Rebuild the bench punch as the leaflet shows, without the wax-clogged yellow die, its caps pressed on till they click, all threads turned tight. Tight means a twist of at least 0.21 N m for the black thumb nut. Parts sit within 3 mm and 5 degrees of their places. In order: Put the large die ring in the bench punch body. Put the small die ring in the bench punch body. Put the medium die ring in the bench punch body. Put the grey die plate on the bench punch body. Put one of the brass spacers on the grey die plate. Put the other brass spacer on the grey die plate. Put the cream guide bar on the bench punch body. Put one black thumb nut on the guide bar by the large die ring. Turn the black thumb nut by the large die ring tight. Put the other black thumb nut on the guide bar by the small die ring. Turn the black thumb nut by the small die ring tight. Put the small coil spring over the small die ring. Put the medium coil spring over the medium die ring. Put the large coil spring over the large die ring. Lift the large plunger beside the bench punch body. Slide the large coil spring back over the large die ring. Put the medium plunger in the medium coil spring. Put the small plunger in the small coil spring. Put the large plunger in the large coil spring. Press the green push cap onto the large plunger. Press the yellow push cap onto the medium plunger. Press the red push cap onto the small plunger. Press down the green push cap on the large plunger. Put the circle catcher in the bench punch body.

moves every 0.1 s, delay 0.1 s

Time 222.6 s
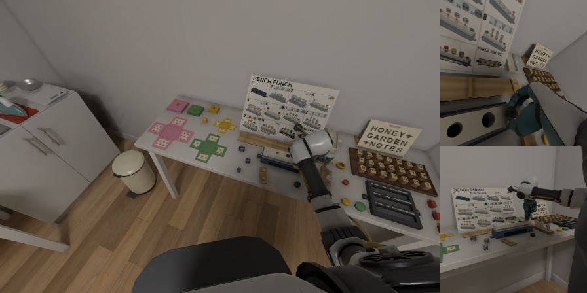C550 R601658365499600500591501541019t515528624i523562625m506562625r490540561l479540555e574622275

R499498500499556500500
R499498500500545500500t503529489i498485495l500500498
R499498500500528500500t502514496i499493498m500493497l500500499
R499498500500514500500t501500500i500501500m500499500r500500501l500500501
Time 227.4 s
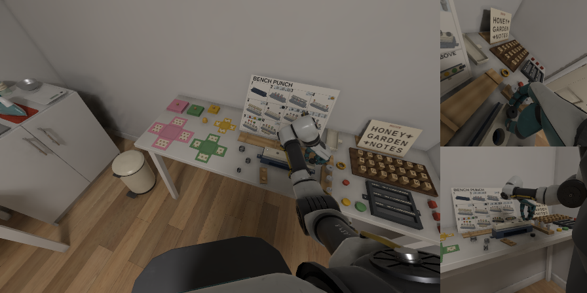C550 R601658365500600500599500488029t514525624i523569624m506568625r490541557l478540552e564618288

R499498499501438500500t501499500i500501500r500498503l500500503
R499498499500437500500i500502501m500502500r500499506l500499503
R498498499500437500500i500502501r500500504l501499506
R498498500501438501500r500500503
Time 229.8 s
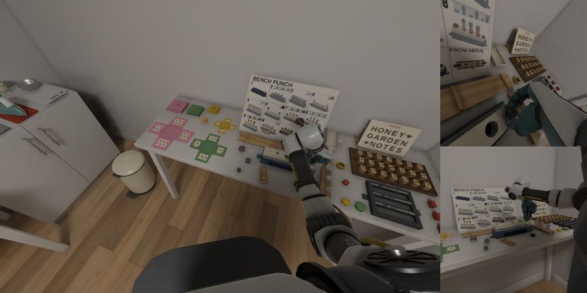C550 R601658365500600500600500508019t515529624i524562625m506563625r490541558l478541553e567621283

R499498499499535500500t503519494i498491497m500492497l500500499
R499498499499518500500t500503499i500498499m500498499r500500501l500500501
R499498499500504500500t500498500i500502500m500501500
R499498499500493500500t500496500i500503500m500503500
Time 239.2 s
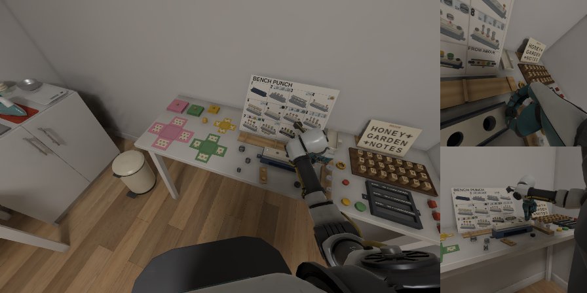C550 R601658365500600500594500535019t515529624i524562625m507563624r490543556l478542551e572622276

R499498499500519500500
R499498499500513500500
hold
hold
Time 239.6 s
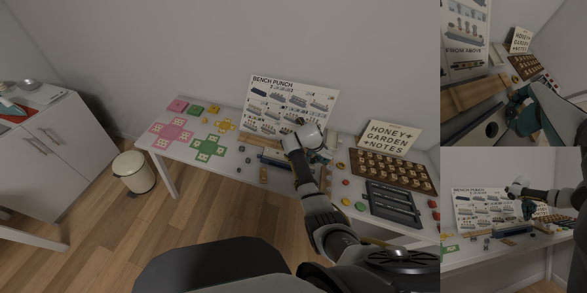C550 R601658365500600500599500512019t515529624i524562625m507564624r490543556l478542551e567621282

hold
R500498499500508500500
R500498499500515500500
R499498499500520500500
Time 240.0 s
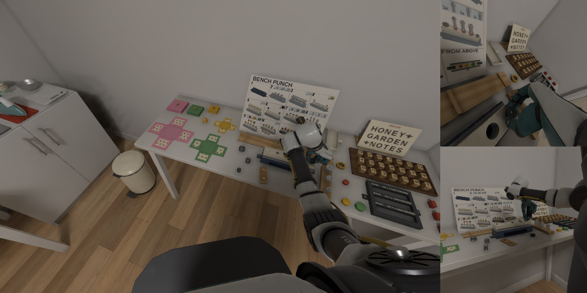C550 R601658365500600500600500506018t516529624i524561625m507564624r490543556l478542551e567621283

R499498497500520500500
R499498497500521500500t504529487m499484492
R498497495499520500500t497523490m499482491
R497497495499514500500t492518492i498490496m499486494
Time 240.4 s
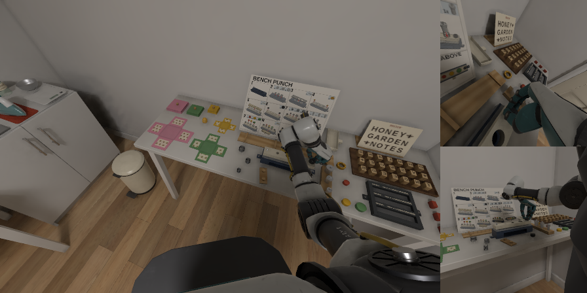C550 R601658365500600501598500481000t528546618i523556624m507562624r490543556l478542551e563618288

Rt492510497i498488496m498485495
Rt492511496
Rt492512495i498487495m499484493
Rt492513494i497485494m500482492
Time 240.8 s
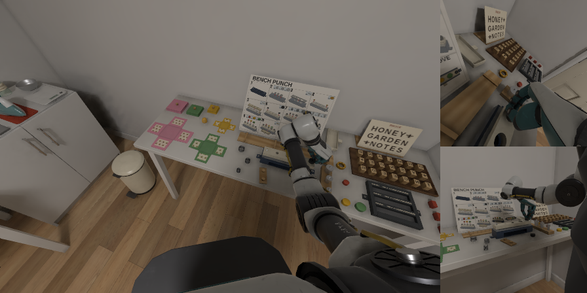C550 R601658365500600501596500473000t527549618i523556624m506562625r490543556l478542551e562616291

Rt493510496i498488495m499485493r500500501
Rt491496502i499498499m499494497r501498503l501499503
R494499495t490479506i500510501m499505500r500499505l501497505
Rt489473506i501514501m500509500r500499505l500498504
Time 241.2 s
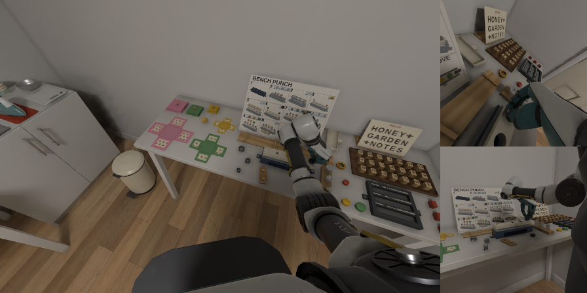C550 R601658365500600501596500473000t528549618i523557625m507562625r490541558l478541553e562616292

Rt487469507i501512501m499510500r500499504
Rt486468505m499506500r500500502l500500502
Rt484477502r500500502
Rt495497500m500499500r500500502
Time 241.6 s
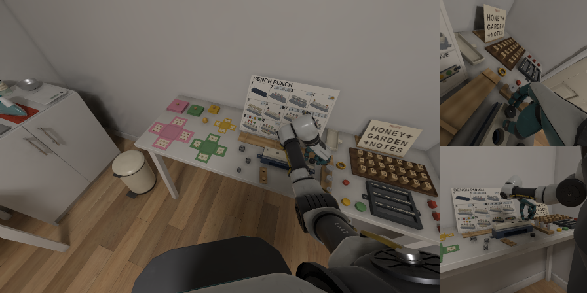C550 R601658365500600500596500473038t515518624i524570626m506572625r490541563l478539557e562616292

Rt501506500r500499503l501500502
Rt504509500r500500502
Rt503506500
Rr500500501l500500501
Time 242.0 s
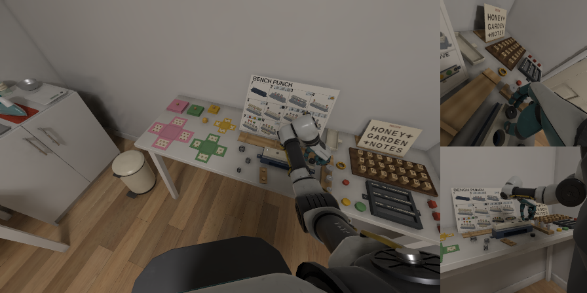C550 R601658365500600500596500473035t514520625i524570626m506571625r490540566l479539559e562616292

hold
R499498499500498500500
R499498499500488500500
R500498499500476500500
R500499498500462500500
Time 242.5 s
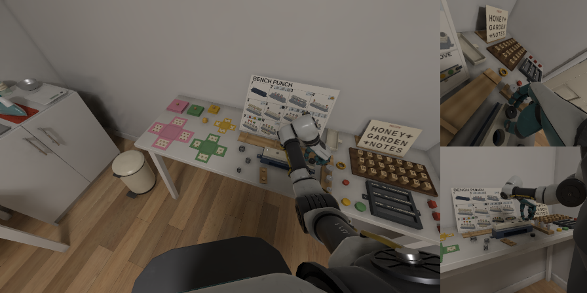C550 R601658365500600500597500477033t515522625i524570626m506571625r490540566l479539559e563617291

R500498498501452500500
R499498498501446500500
R499497499501444500500
R499498500500444500500
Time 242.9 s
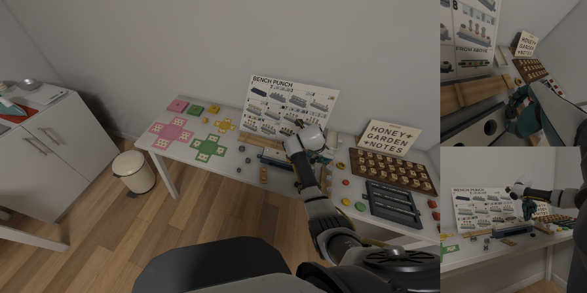C550 R601658365500600500594500533033t515522625i524570626m506571625r490540566l479539559e572622276

R499498500500446500500
R499498499501453500500
R499497499501463501500
R499498500501477501500
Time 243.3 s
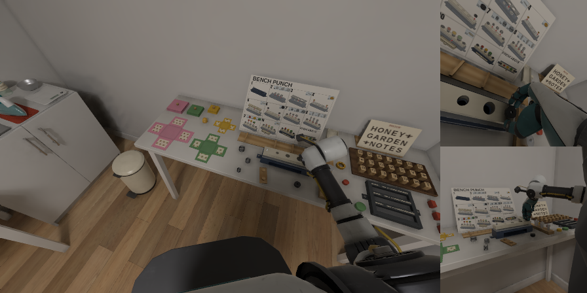C550 R601658365501600499552500585033t515522625i524570626m506571625r490540566l479539559e589617264

hold
hold
Rt500506500i500493500m500495500
hold
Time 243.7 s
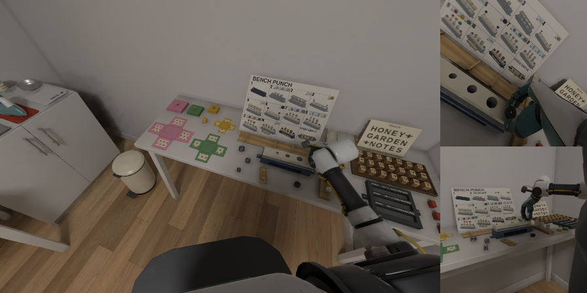C550 R600658365500600500534500594033t515522625i524570626m506571625r490540566l479539559e594613261

Rt500506500i500493500m500495500
Rt500500499i500493499m500495500
Ri499498499m500495500
Rt500502499i499497499m501500500
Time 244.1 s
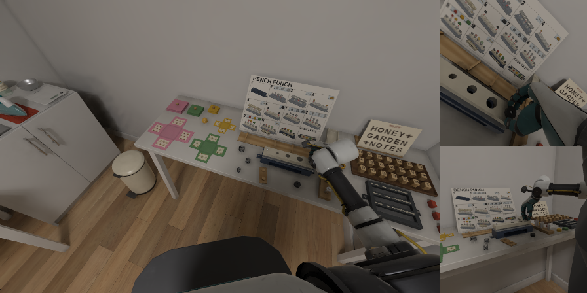C550 R601658365500600500534500594023t515526625i525564626m506565625r490540566l479539559e595613261

Rt501515497i498492498m500496498r500500498l500500499
Rt503527492i498486496m499491496r500500497l501500497
Rm499490496
Ri498486495r500500497l501501497
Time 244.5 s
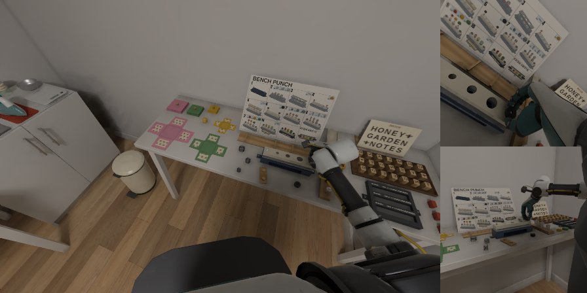C550 R601658365500600500534500594020t514528624i524563626m506563625r490540565l479539558e595613261

Rm500490495r500500497
R499498500500501500500r500500497l500500498
R499498499500502500500m500490496r500500497l500500498
R499498499500508500500
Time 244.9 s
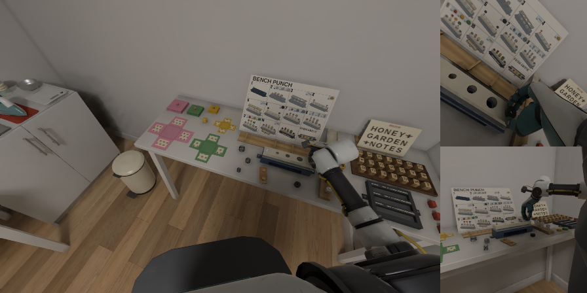C550 R601658365500600500534500594019t514528624i525562626m506563624r490540561l479540555e595613261

R499498499500514500500r500501497l500501498
R499498500500519500500t504526491i496486495m499489495l500501498
R499498500500520499500t506529489i496484494m499487494r500501498
R500498499500520499500t508532487i496483493m499485493r500501498l500501498
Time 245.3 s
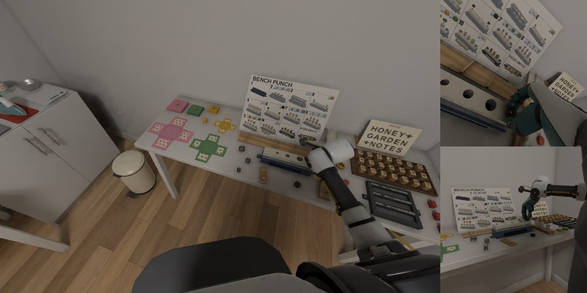C550 R600658365499600500548500588019t512529624i525562626m506564625r490541558l479541553e591615262

R500498499500518500500t510533486i497481493m500485493
R500498499500513500500r499501499
Rt512532487r499502499
R499498500
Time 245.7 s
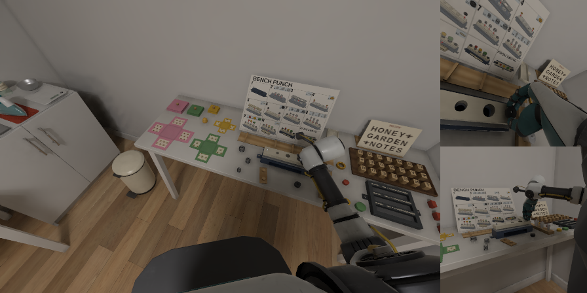C550 R601658365500600500566500575017t509530623i526561625m506563625r490542556l478542551e585619265

Rt514533486m499485493
hold
R499498500500504500500
R499498500500511500500
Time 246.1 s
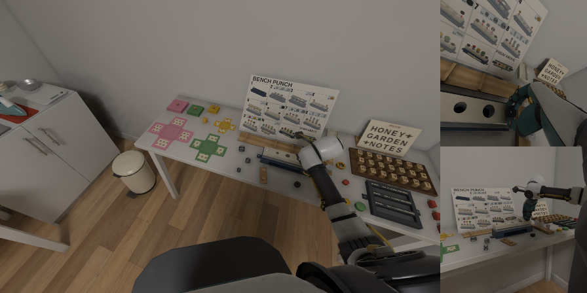C550 R601658365500600500567500574018t511529624i527561625m507563625r490543556l478542551e584619266

R499498500500516500500t513534486i494482493
R499498500499519500500
R500498499499519500500
R500498499500520500500t515534486m498484493
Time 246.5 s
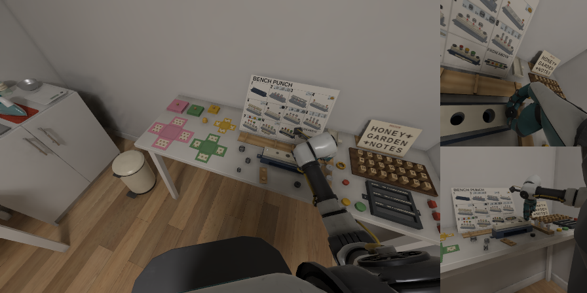C550 R601658365500600500580500560017t510529624i526560625m507564625r490543556l478542551e579621269

R500498498500516499500
Rt517534485
hold
hold
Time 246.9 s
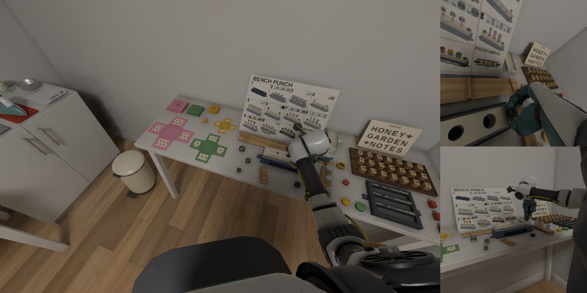C550 R601658365500600500589500546017t510529624i526560625m506564625r490543556l478542551e575622273

R500498498500501500500t510518495i497491497m500491497
Rt499500500i500499500m500499500
Rt500498500i500502500m500502500
Rt500496500i500504500m500504500
Rt502493500i501511500m500509500r500499502l500499501
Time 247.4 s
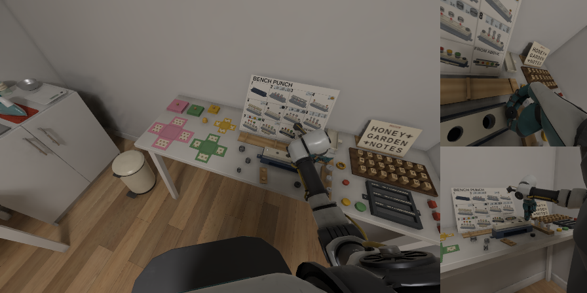C550 R601658365500600500589500545022t509527624i526562626m506565625r490543556l478542551e574622273

Rt504494500i500511499m500507500r501496504l501498505
Rt504497500i498507499m500502500r500499505l500499504
Rt503501500i497501500r500499503l501498504
Rr500501504l500499504
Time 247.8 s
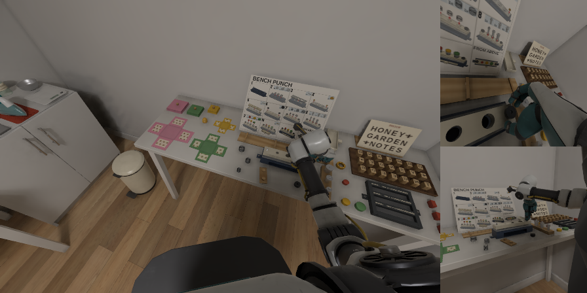C550 R601658365500600500589500545036t514521624i525572625m506572625r490541560l478540555e574622273

Rl501499504
Rr500501503
Rt501500500r500500502
Rl500500501
Rr500499501
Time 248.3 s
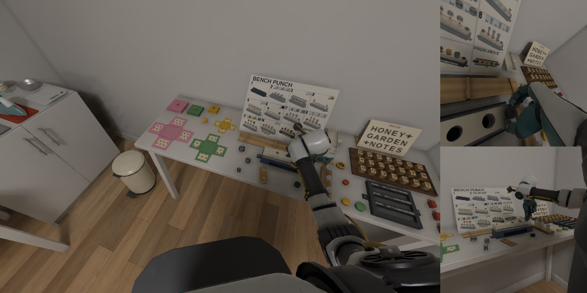C550 R601658365500600500589500545033t515523624i524571626m506571625r490541565l479539559e574622273

R499498500500496500500r500499501
R499498500500492500500
R499498499500490500500
R499499499500490500500
R499498499
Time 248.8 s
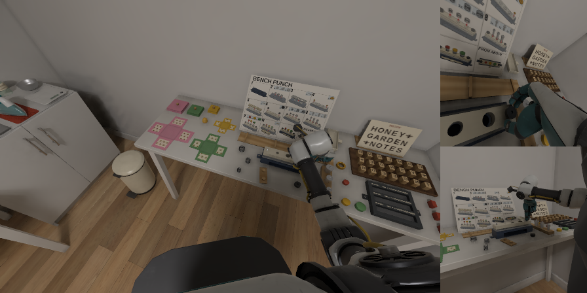C550 R601658365500600500585500552033t515523624i524571626m506571625r490540566l479539560e576622272

hold
hold
Rt500504500i500495500m500495500
hold
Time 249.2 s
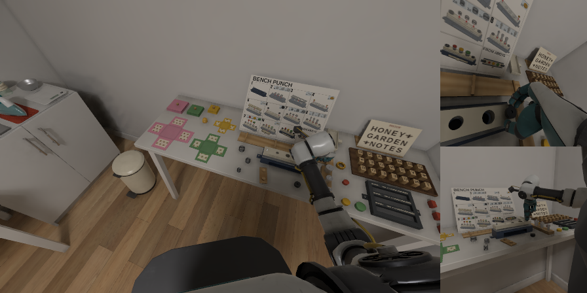C550 R601658365500600500582500557033t515523624i524571626m506571625r490540566l479539560e577621271

Rt500504500i500494500m500495500
Rt500504500i500494500m500495500
Ri500494500m500495500
Rt500499500i500498500m500499500
Rt501512497i499494498m500495498r500500499l500501499
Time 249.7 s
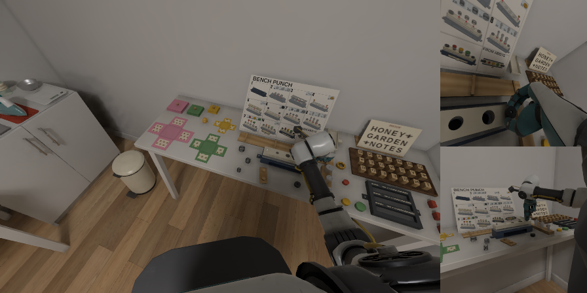C550 R601658365500600500582500557023t515526624i524564626m506564626r490540566l479539560e577621271

Rt502525491i498488495m500489494r500500497l501500497
Rt504533486i497483493m500485492
Rt504531487r500500497l501501497
R500498500t504531487i497483494m499484493r500500497l501500497
Rl500500498
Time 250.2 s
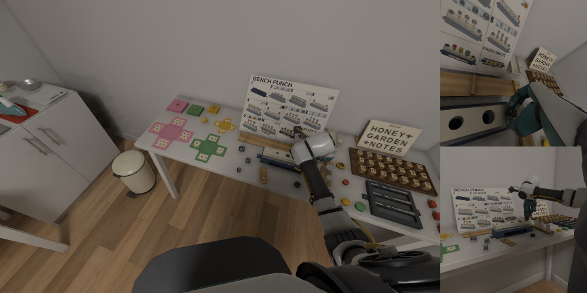C550 R601658365500600500582500557019t515529624i524563625m507563625r490540562l479540556e577621270

R500498500500502500500r500500497l500500498
R499498500500508500500
R499498500500515500500t504532487r500501497l500501498
R499498499500519500500
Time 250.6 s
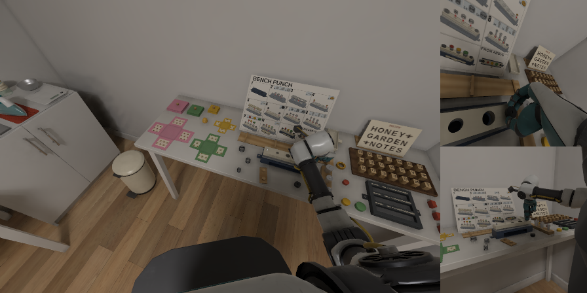C550 R601658365500600500585500552019t514529624i524563625m506563625r490540559l479540554e577622271

R500498499500520499500
R500498499500520499500t508532487r499501499l500501499
R500498498500519500500
R500498498500513500500t512532487l500501499
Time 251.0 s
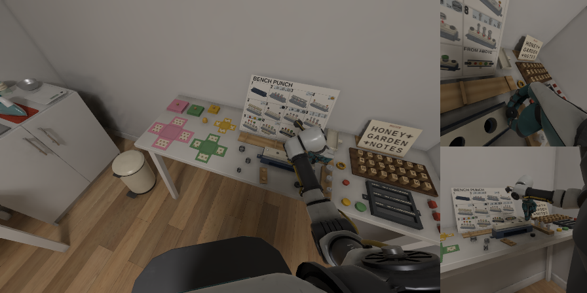C550 R601658365500600500596500529018t509529623i524561625m506564625r490541557l478541552e571622277

Rt514532487m499482492r500501499
hold
Rt515532486r500501499
hold
R499498499500504500500
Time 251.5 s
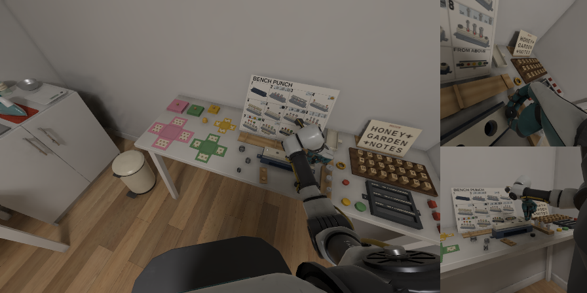C550 R601658365500600500598500521018t509529623i524562625m506563625r490542556l478542551e569621279

R499498499500510500500t515533486m500485493
R499498499500516500500
R499498499500518500500
R500498498500519500500t513533486m499483492
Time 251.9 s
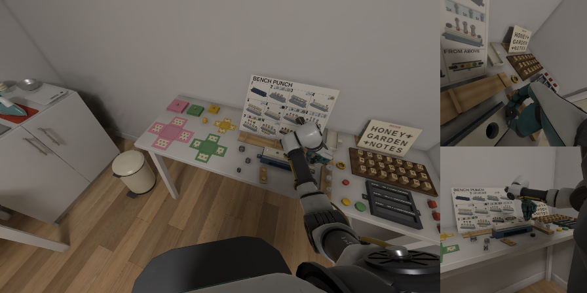C550 R601658365500600500600500509018t513529624i524561625m507564625r490543556l478542551e567621282

R500498498500519500500
R499498498500516500500
hold
Rt515533486
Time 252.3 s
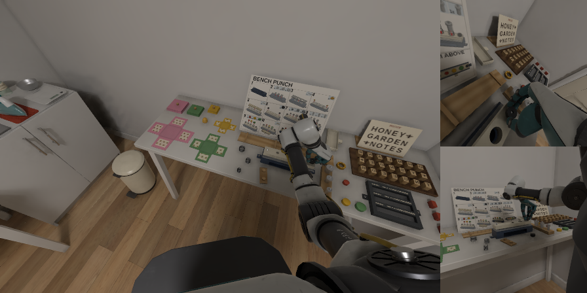C550 R601658365500600500599500488018t511529624i525561625m508564625r490543556l478542551e564619287

hold
Rt516533486
Rt513526491i497488496m498486494
Rt505509498i499496499m499495498
Rt500499500i500501500m500501500
Rt500497500i500503500m501503500
Rt501495500i500505500m501505500
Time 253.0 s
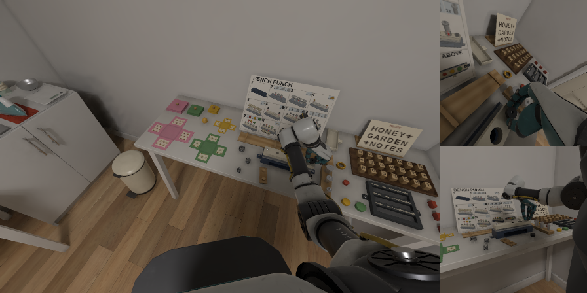C550 R601658365500600500599500487021t511528624i525562625m507566626r490543556l478542551e564618288

Rt503494500i500508500m500507500r500500503l500499501
Ri499508500m499504500r500499504l501498505
Rt503499501i499505500m499501500r500498507l500499504
Ri499501500m499499500r500499504l500499503
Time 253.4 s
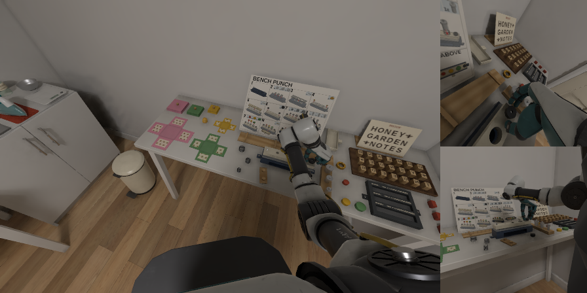C550 R601658365500600500599500486035t513522624i525571625m507572625r490542559l479540554e564618288

Rr500501503l500500502
Rr500500502
Rr500500502l501500502
hold
Rr500500502l500500502
hold
Rr500499501
R499492498l501499501
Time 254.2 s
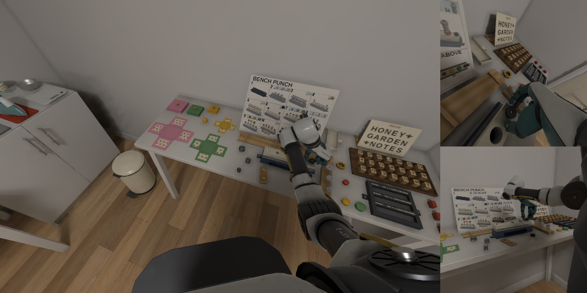C550 R601658365500600500599500486033t515523625i524571625m507571625r490541566l478540559e564618288

R498482497
R496476494500497500500t500497500i500503500m500503500
R492478489500492500500
R489486486499486500500
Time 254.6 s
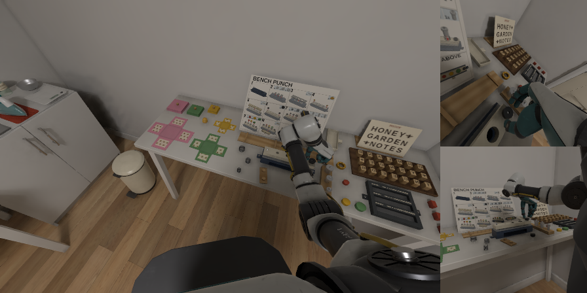C550 R600653364500600501599500487034t515522625i524572625m507572625r490540566l479539560e565618288

R488493486500481500500
R489497487500479500500
R490500487500478500500
R489502486500478500500
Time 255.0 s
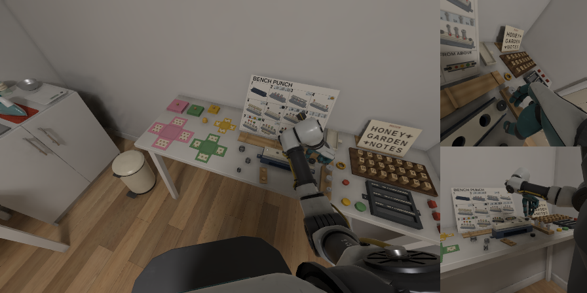C550 R597650360500600500600500509039t515520625i524574625m507574625r490540566l479539560e568622279

R488504485500479500500
R487505485500479500500
R487505485500478500500
R487506485500478500500
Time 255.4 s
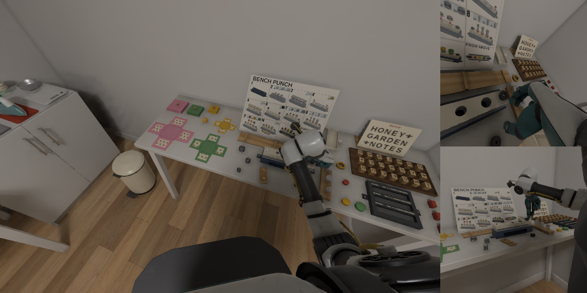C550 R593652355500600500593500536039t515520625i524574625m507574625r490540566l479539560e572625267

R488506485500478500500
R489507487500479500500
R490507488500479500500
R490511489500481501500
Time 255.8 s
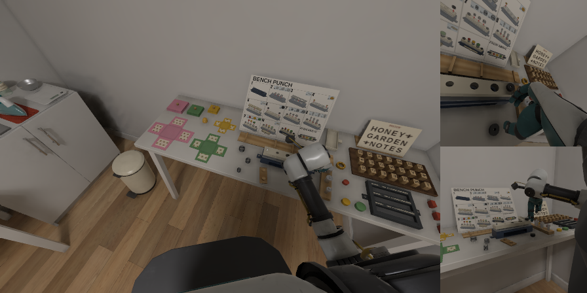C550 R588655349501600500579500561039t515520625i524574625m507574625r490540566l479539560e577625256

R489518488500485501500
R490523489500490500500
R493523493
R496518497
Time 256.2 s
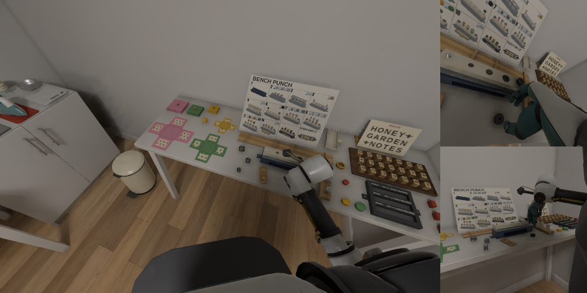C550 R585661345500600500565500576039t515520625i524574625m507574625r490540566l479539560e580625247

R498511500
R499505500
hold
hold
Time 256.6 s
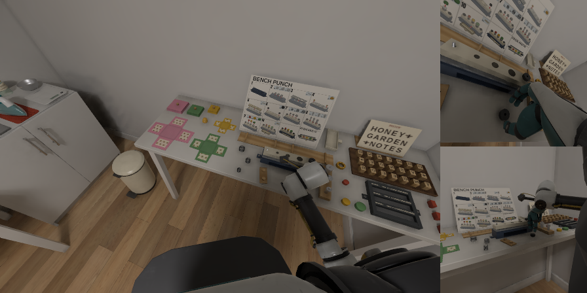C550 R584666344500600500564500577039t515520625i524574625m507574625r490540566l479539560e577626245

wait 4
R499499501
hold
hold
hold
R499507500
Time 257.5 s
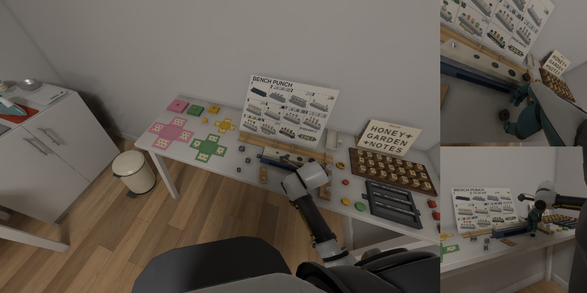C550 R584667345500600500564500577039t515520625i524574625m507574625r490540566l479539560e577626245

R499515500
R499521500
R499519501t500507500i500495500m500495500
R499513500
